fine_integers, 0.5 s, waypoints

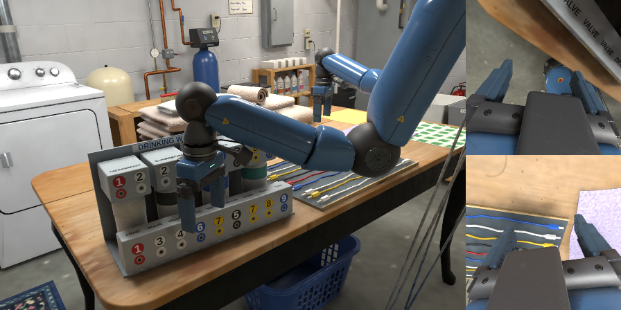R 529 -462 131, 3 -1 -100, -5 -100 1, 94. L 487 406 136, 4 -2 -100, 3 -100 2, 94. Base. Camera 87 926 485, 50 -80 -33, -86 -51 -5
52880,-46193,13062,31322,-704,468,9400,48738,40584,13641,31212,459,637,9400,0,0,0

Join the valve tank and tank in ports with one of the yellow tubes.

50869,-45881,12610,30111,-7320,2764,2546,49501,33264,18254,28778,4712,4852,5400,11,13,2
